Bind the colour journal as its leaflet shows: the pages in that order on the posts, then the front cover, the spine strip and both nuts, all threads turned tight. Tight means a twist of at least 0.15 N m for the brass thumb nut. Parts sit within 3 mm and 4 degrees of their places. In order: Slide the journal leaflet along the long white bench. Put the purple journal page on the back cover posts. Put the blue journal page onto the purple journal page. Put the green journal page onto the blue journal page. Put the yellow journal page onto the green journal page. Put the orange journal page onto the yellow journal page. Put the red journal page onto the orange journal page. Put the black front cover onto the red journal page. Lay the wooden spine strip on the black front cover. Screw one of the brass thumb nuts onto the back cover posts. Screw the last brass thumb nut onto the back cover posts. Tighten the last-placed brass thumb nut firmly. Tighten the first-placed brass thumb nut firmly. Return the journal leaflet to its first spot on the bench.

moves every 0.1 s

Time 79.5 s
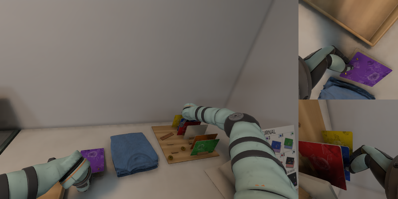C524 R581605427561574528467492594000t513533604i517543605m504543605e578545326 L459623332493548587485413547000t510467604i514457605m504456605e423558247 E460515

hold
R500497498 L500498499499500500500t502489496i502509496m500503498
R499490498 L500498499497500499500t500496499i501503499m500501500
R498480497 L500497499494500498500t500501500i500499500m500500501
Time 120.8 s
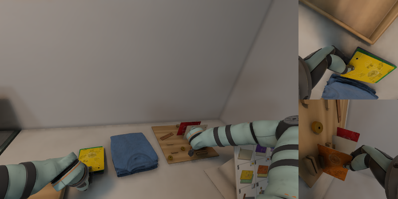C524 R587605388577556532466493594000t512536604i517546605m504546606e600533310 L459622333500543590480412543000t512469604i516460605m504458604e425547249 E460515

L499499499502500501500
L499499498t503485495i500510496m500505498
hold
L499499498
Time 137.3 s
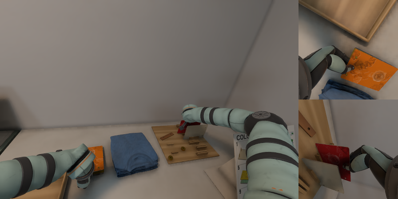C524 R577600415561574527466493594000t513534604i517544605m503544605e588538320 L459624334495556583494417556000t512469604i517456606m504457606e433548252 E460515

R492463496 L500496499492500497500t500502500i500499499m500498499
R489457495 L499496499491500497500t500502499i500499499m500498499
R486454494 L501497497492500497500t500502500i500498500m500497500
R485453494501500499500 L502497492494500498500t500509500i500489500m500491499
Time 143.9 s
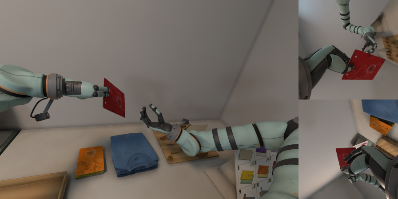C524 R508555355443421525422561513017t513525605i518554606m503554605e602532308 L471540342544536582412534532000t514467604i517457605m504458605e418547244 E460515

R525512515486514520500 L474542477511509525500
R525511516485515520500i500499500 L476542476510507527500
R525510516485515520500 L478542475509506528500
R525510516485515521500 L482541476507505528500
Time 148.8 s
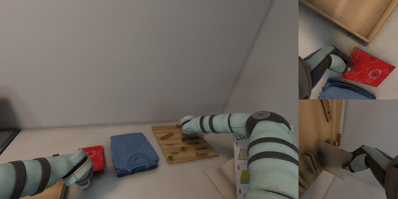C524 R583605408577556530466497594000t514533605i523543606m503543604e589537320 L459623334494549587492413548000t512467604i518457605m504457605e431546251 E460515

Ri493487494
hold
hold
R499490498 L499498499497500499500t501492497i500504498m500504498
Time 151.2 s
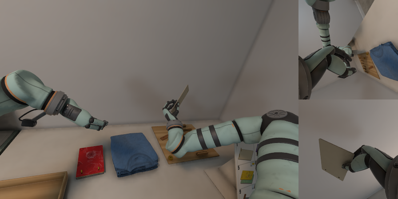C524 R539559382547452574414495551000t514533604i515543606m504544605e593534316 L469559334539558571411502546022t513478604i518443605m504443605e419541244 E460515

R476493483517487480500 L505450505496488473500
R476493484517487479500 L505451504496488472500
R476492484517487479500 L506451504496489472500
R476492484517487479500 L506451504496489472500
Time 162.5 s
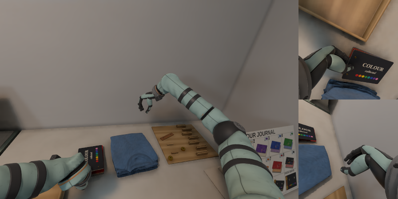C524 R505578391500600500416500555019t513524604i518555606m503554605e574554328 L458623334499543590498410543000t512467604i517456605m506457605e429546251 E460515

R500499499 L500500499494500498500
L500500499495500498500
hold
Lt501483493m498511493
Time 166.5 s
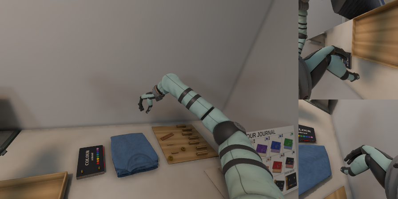C524 R506578391500600500416500555019t513524604i518555606m503554605e574554328 L402576308480588544405471513056t512495604i518426605m504426605e401528224 E460515

L477485492498488494500
L488492495499494497500
L497497497
hold
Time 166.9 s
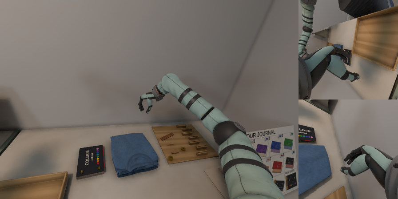C524 R506578391500600500416500555019t513524604i518555606m503554605e574554328 L397573307480589541403476506056t512495604i518426605m504426605e400528222 E460515

hold
hold
hold
B501502495
B504508482
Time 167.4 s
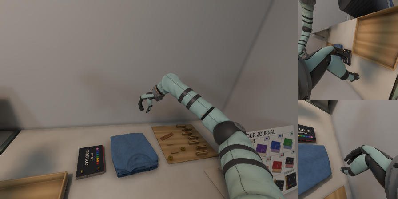C524 R506578391500600500416500555019t513524604i518555606m503554605e574554328 L397573307480589541403475506056t512495604i518426605m504426605e400528222 E460515

B508516465
B512522451
B514526441
B515528438
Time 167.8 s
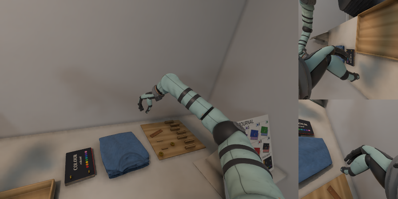C524 R505578391500600500416500555019t513524604i518555606m503554605e574554328 L397573307480589541403476506056t512495604i518426605m504426605e400528223 E460515

B514526442
B511522451
B507515466
B503507484
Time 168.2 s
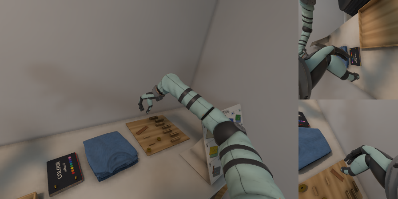C524 R506578391500600500416500555019t513524604i518555606m503554605e576554328 L397573307480589540403476506056t512495604i518426605m504426605e401527223 E460515

hold
hold
hold
hold
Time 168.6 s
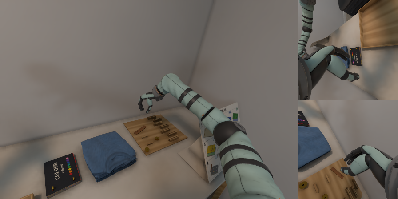C524 R506578391499600500416500555019t513524604i518555606m503554605e574554328 L397573307480589541403475506056t512495604i518426605m504426605e400528222 E460515

hold
hold
hold
hold
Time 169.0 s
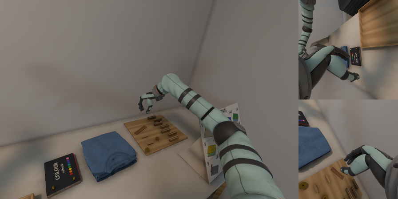C524 R506578391500600500416500555019t513524604i518555606m503554605e574554328 L397573307480589541403475506056t512495604i518426605m504426605e400528222 E460515

R500501498 L500502498
R499510499e495514504 L499511499e496517504
R498519500499500499500e495524506 L499520499499500499500e491528504
R498525500e497529507 L499526500e488533503
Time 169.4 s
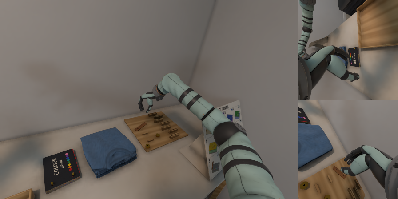C525 R508579389501600499416501555019t513524604i518555606m503554605e576553327 L399574305481590540403476506056t512495604i518426605m504426605e400527221 E460515

R499523500e501527506 L499523500e486532501
R501516498e503524505 L501516498e487530500
R502506496501500501500e502517504 L503506496501500501500e490523500
R502496496 L503497495e495513500
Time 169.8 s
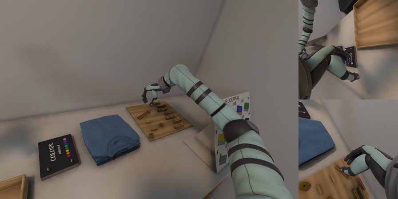C528 R515572383500600500417500556019t513524604i518555606m503554605e584549321 L405567300480589540403475507056t512495604i518426605m504426605e399526214 E460515

R502493496501500501500 Le501502502
hold
hold
R499501500 L499501499
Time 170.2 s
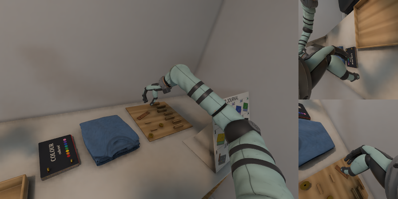C528 R514572383499600500417499556019t513524604i518555606m503554605e584550322 L405567300480589540403475507056t512495604i518426605m504426605e398527215 E460515

E503502
E520513
L501499498501500500500 E543530
E561542
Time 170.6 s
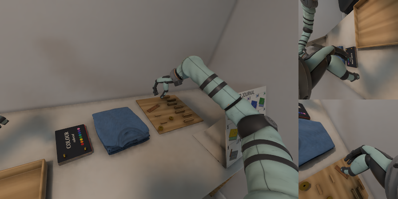C533 R530570382500600500423499564019t513524604i518555606m503554605e594547313 L413565311485589543405475517056t512495604i518426605m504426605e397525226 E466519

L500499498 E559541
E539527
hold
hold
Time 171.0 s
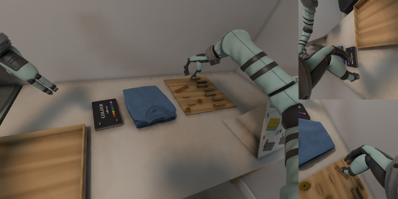C542 R556567377500600500435500576019t513524604i518555606m503554605e607544299 L428562326492589545409475532056t512495604i518426605m504426605e399522245 E476526

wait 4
Rt500500501
Rt500495502i499506502m500496497
Rt500484502i498518502m501485485
Rt500473500i497527500m502483471
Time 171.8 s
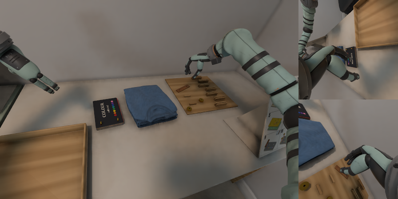C542 R556567377500600500435500576024t513519606i518561607m503549601e607544299 L429562326492589545409475533056t512495604i518426605m504426605e399522245 E476526

Rt500471498i496527497m502488466
Rt500479497i496518496m501496472
hold
hold
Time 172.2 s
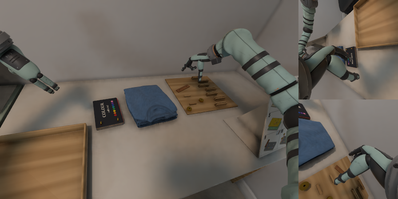C542 R556567377500600500435500576059t513491604i513588604m505537565e607544299 L429562326492589545409475533056t512495604i518426605m504426605e399522245 E476526

Rm500499498
R500501502500500499500t500507501i500496501 L499499498500503500500
R500510512500501494500t500510498i500491499 L499499498500510500500
R501521522500502491500t500514493i500488494 L499499499500517500500
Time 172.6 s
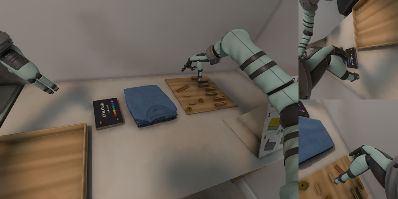C542 R556568378501600500435501576055t513493604i513586605m505536563e605545301 L428562326494589545410475536056t512495604i518426605m504426605e400522246 E476526

R504529529499501493500t500512488i500489490 L498499499500522500500
R508534531t500510488i500490487 L499498499500523500500
R511535529500499502500t501511492i501490491 L500498499500518500500
R512534524501499506500t500505497i500495498 L500498498500512500500
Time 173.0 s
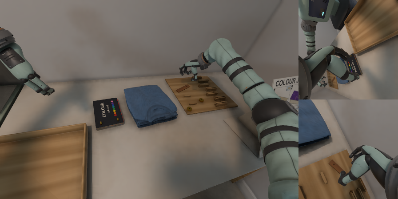C542 R559581391508600498436507576032t513508593i513570594m505536563e593552308 L429562326508589544426476562056t512495604i518426605m504426605e406521251 E476526

R509533516502500506500i500499501m500500499 L500498497501506500500
R506528510502500504500t500503499i500497499
R503521504i501495497
R500513499t500507498i501491496m500500498
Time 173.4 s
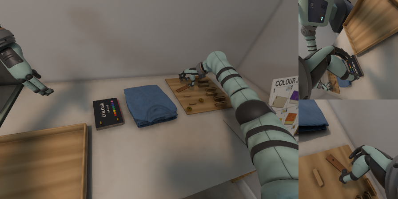C542 R562596399500600499435501576023t513514591i513564592m505536562e586556310 L429562326512589544431475568056t512495604i518426605m504426605e407521252 E476526

Rt500501500i500498500m500500501
R500500498t500501500i500498500m500501500
Rt500496500i500503501m500500501
Rt500498500
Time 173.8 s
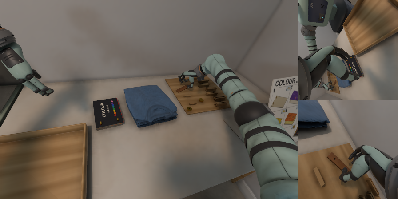C542 R562598399500600499435501576021t513516590i514561591m505537562e586557310 L429562326512589544431475568056t512495604i518426605m504426605e407521252 E476526

Rt500499500
Rt500501500
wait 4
R499497497 L499500498
hold
L500499497
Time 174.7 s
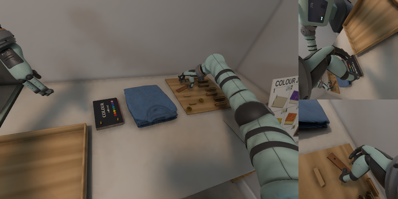C542 R562598399500600499435501576021t513516590i514563591m505536562e586557310 L428562326512589544431475568056t512495604i518426605m504426605e407521252 E476526

hold
hold
R500504497 L500499498
R500510498
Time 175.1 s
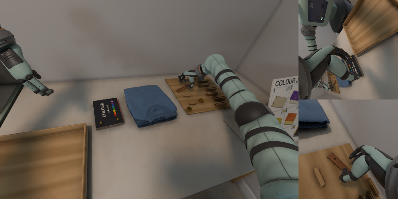C542 R562599399500600499435501576021t513516590i514563591m505536562e586558310 L429562326512589544431475568056t512495604i518426605m504426605e407521252 E476526

R501511499
R500510498
R499507497
R500503498
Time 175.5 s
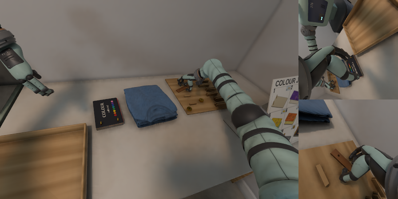C542 R563604399500600499435501576021t513516590i514563591m505536562e585560310 L429562326512589544431475568056t512495604i518426605m504426605e407521252 E476526

R500500498
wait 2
Rt501502500i500498500
Rt501505500i500496500
hold
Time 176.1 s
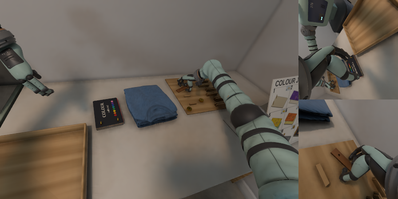C542 R563605399500600499435501576020t514517590i514562591m505536562e584560310 L429562326512589544431475568056t512495604i518426605m504426605e407521252 E476526

Ri500496500
Ri500496501
Rt500502501i500496501
Rt500502500i500496500
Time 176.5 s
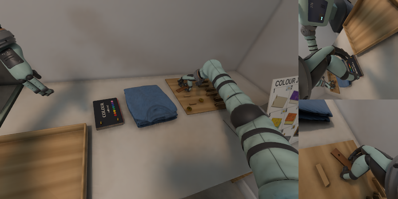C542 R563605399500600499435501576013t514521590i514557592m505536562e584560310 L429562326512589544431475568056t512495604i518426605m504426605e407521252 E476526

Rt500503500i500495500
Ri501495500
Rt500501500i500499500
Rt500500499i500498499
